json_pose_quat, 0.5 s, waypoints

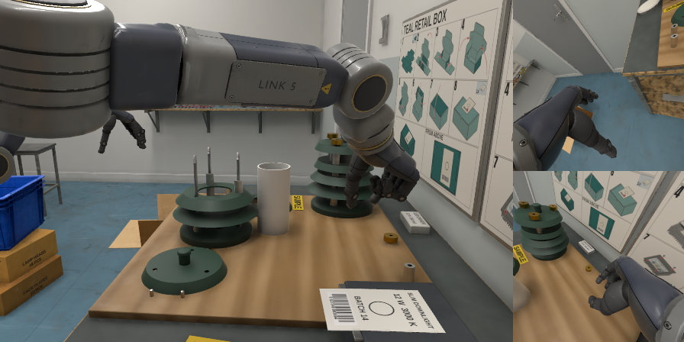R 557 -466 131, 10 40 -91, 97 -25 0, 16, tips 15 25 124, 15 69 125, 6 43 74, -10 40 66, -22 39 59. L 435 273 119, 0 0 -100, -100 0 0, 96, tips 15 12 123, 21 -106 124, 4 -106 125, -13 -107 122, -28 -104 102. Base. Camera 67 -813 321, 60 76 -25, 79 -62 0
{"right": {"position": [0.557, -0.466, 0.131], "rotation": [0.130, -0.773, -0.598, -0.165], "gripper": 0.016, "thumb": [0.015, 0.025, 0.124], "index": [0.015, 0.069, 0.125], "middle": [0.006, 0.043, 0.074], "ring": [-0.010, 0.040, 0.066], "little": [-0.022, 0.039, 0.059]}, "left": {"position": [0.435, 0.273, 0.119], "rotation": [0.000, 0.707, -0.707, -0.001], "gripper": 0.096, "thumb": [0.015, 0.012, 0.123], "index": [0.021, -0.106, 0.124], "middle": [0.004, -0.106, 0.125], "ring": [-0.013, -0.107, 0.122], "little": [-0.028, -0.104, 0.102]}, "base": [0.000, 0.000, 0.000]}

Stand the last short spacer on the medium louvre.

{"right": {"position": [0.582, -0.542, 0.070], "rotation": [0.108, -0.842, -0.498, -0.178], "gripper": 0.015, "ring": [-0.010, 0.041, 0.064], "little": [-0.021, 0.039, 0.059]}, "base": [0.000, 0.000, 0.001]}
